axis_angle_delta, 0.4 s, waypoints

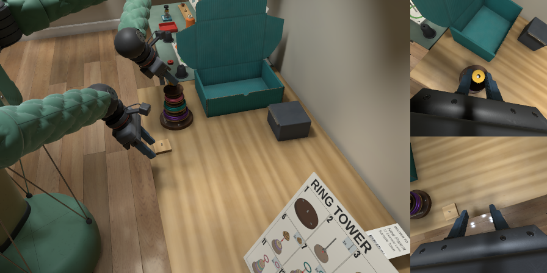R 661 -17 125, 47 16 -87, 32 -95 0, 48. L 657 261 180, 42 41 -81, 70 -71 1, 29. Base. Camera 963 -679 816, -15 72 -68, 98 18 -2

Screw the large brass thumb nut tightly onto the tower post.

right position: 0.0 0.0 0.0; rotation: 0.63 -0.30 0.72 0.7
left position: 0.0 0.0 -0.4; gripper: 0.1
base: 0.0 0.0 0.0
